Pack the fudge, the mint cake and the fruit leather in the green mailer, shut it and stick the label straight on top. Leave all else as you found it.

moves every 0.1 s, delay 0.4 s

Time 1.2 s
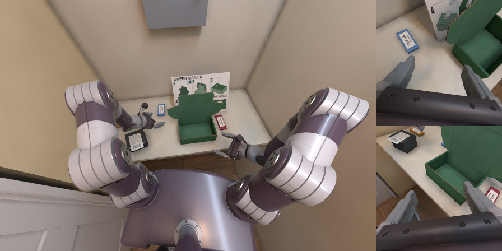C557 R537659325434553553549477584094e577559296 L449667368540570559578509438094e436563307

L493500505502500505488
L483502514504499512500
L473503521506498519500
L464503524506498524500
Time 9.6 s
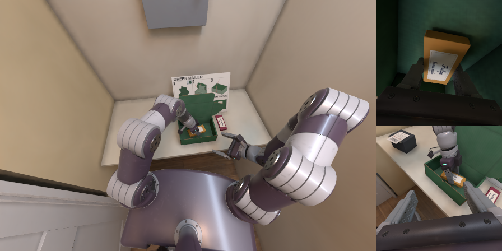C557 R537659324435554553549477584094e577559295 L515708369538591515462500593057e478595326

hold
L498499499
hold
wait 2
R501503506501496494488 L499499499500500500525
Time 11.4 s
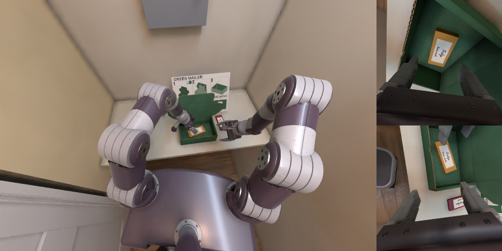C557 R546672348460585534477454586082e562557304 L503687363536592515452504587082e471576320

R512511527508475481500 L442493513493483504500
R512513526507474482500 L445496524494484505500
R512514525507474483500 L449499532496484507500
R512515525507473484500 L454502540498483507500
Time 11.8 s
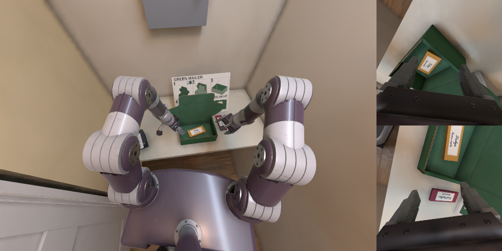C557 R551678362478592534431461561082e558563311 L476681358531594513430513570082e456565316

R512515525507472485500 L459504545500482506500
R511515524506473485500 L467507551503481505500
R510514522505475486500 L476509555506480504500
R508511517504481490500 L485512558508480504500
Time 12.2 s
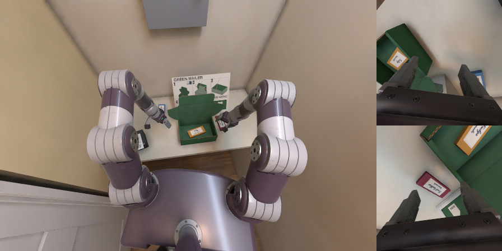C558 R556683372487592536408475529082e558569316 L456680369522597513416512552082e448565321

R506508510503487493500 L493513560510481503500
R504503504502493496500 L497513557512482503500
L499511550512483502500
L500508538509487502500
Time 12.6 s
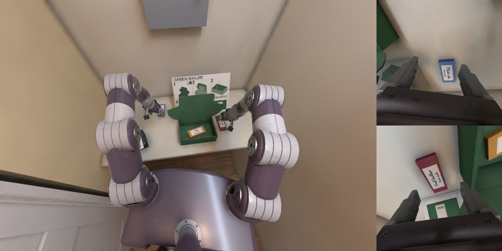C558 R560690383492592539401495490082e558578321 L444684391512597522404506527082e443575330

L500505525506492501500
L500502513504496501500
hold
hold
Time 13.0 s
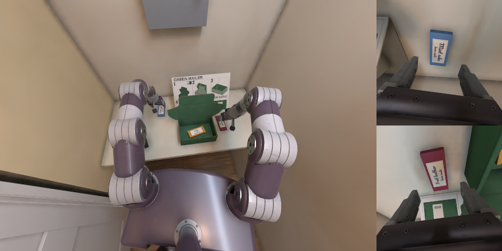C558 R561691385493591540402500481082e559581322 L442690414501593537400501502082e445590338

hold
hold
hold
R500499498
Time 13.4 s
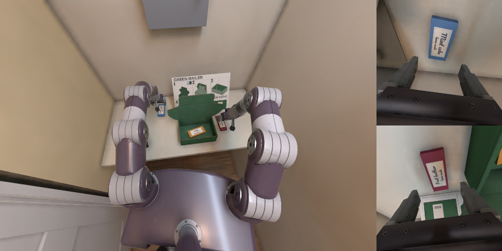C558 R561691385493591540402500481082e559581322 L442691420498591540400500496082e447595340

L501499498
hold
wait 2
R500511500 L500507500
R501523502 L500516501
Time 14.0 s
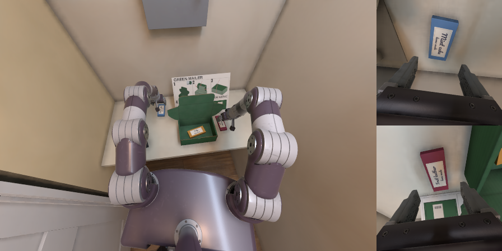C558 R561691384493591540402500481082e559581322 L443691419498591541400500496082e447595340

R501532504 L501524502
R501535504 L501528503501499500500
R500530502 L501528502
R500521499 L500525500
R500510498 L500519499
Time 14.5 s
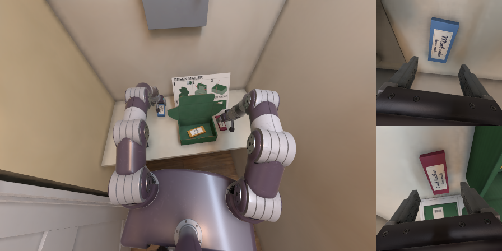C558 R561696385492591540402500481082e559586324 L443695420498591541400500496082e447599341

R500502498 L500513499
L500506499
hold
hold
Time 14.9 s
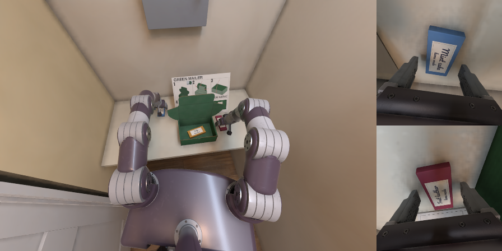C558 R561710386492592539402500481082e559598325 L443707421498591541400500495082e447611342

L501499498500500500462
hold
hold
L500498499
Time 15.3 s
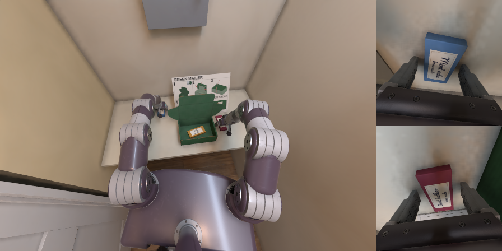C558 R561710387493591540402500481082e559599326 L443711421498591541400500496082e447615342

hold
hold
L500496499
L500487499
L500476497
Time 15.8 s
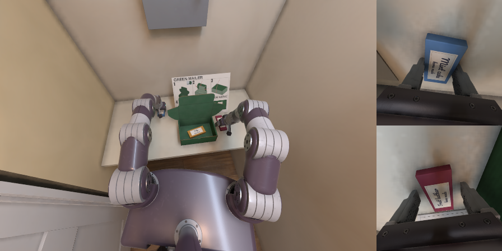C558 R561710386493591540402500481082e559599325 L443711421498591541400500496055e447615342

L500466488498501499500
L499463476495501499500
L498465461492502498500
L497470448490503498500
L497473443489503498500
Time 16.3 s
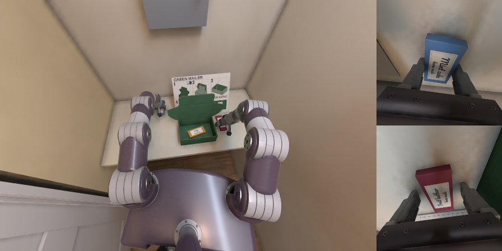C558 R561710386493591540402500481082e559599325 L443706421498591541400500495055e447609342

L499474442488504497500
L503475442489506498500
L509478442491510499500
L518482443493515501500
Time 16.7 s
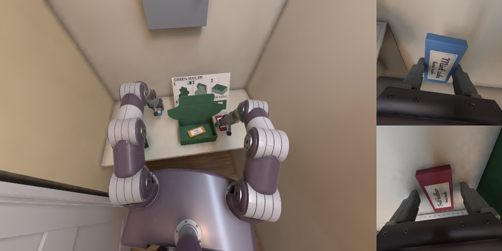C558 R561710386492591540402500481082e559599325 L442692406501594533400501499055e446587337

L527486446495518502500
L535491451497522502500
L541496455499526502500
L546500460502528503500
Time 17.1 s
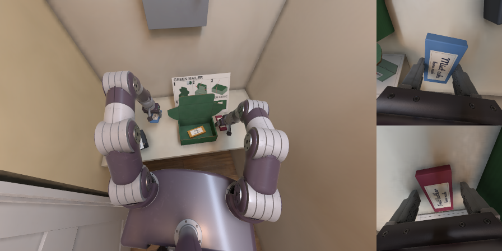C558 R561710387493591540402500481082e559599326 L444680378506598518401504511055e446566324

L549502464504529503500
L550503468504530503500
L551504472504530502500
L555505485503530498500
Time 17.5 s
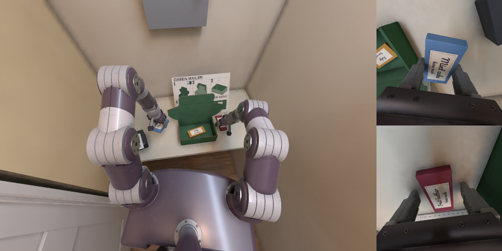C558 R561710387493591540402500481082e559599326 L457677361507599514408500539055e453559318

L557505501503530494500
L553504520502527491500e510526500
L548504534500523488500
L544507542499519487500
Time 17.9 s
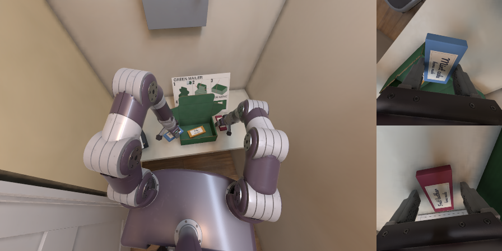C558 R561710387493591540402500481082e559599326 L479679347508598518434492574055e466558310

L539510542500517487500
L527522530501512490500
L515534516501506494500
L506536506501502497500
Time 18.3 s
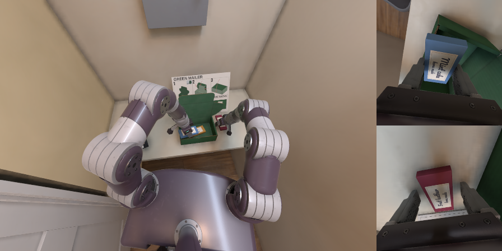C557 R561709387493591540402500481082e559598326 L502681354525596513467496594055e472568311

L501532501
L499525500501500499500
L499518500
L499509499
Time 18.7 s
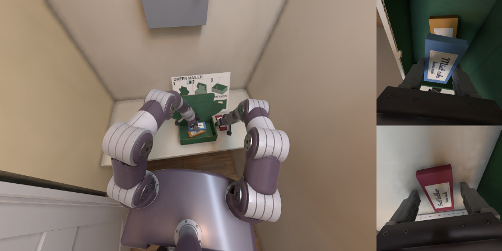C558 R561709386493591540402500481082e559598325 L514692367539592506485500599055e474585321

hold
hold
hold
hold
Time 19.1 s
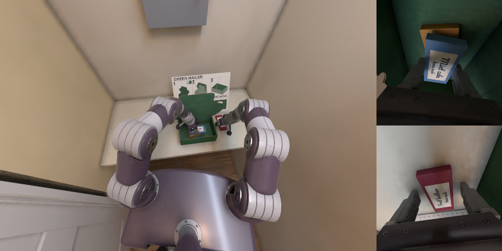C558 R561709387493591540402500481082e559598326 L515703368540591506486500599055e475596324

R499499499500500500460 L499500499500500500527
R499499499500500500460
R500499499501500500463
hold
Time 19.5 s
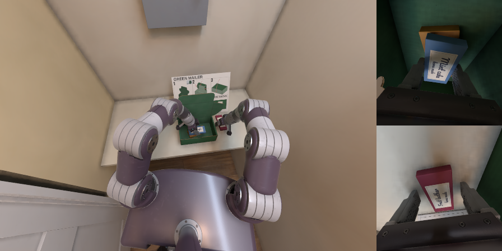C558 R561709387492591540402500481082e559598326 L514704368540591506486499599055e475596324

R500499498500500500500 L500499499
R499499499
L500493499
L499481499
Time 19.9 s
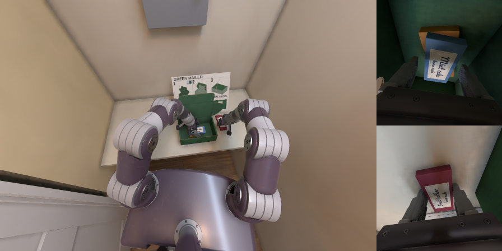C558 R561709387492591540402500481051e559598325 L514704368540591506486499599082e475596324

R499493499 L496469497501503502500
R500483499 L491460495504507505500
R503472494500497498500 L484461493508513509500
R509466486499491494500 L477469491511520514500
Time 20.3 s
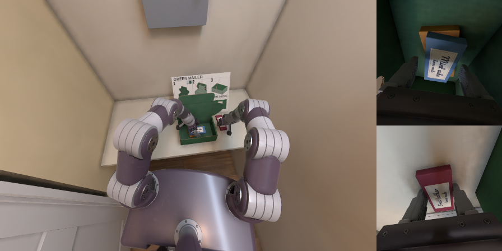C558 R561709387492591540402500481051e559598326 L514703368540591506486500599082e475595323

R514467477499484489500 L473476490513524517500
R517472469499478486500 L472478490514525518500
R507473464499475485500 L472479492514525517500
R491467464499474486500 L473479495514526516500
